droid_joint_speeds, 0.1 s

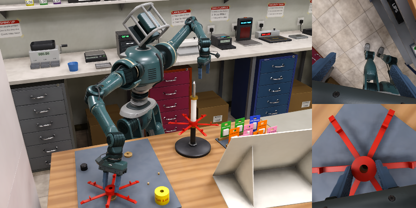R joints 100 83 -123 58 -95 61 -119, 358 -757 60, 4 -34 -94, -99 -16 1, 46. L joints -20 126 31 129 -59 74 -129, 328 257 244, 0 0 -100, 0 -100 0, 110. Torso joints 488. Base. Camera 1074 -1482 907, -49 76 -42, 85 53 -3

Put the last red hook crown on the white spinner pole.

[0.37, 0.10, 0.27, 0.52, -0.49, 0.59, 0.18, 0.67, 0.00, 0.00, 0.00, 0.00, 0.00, 0.00, 0.00, 0.00, 0.000, 0.000, 0.000, 0.00]
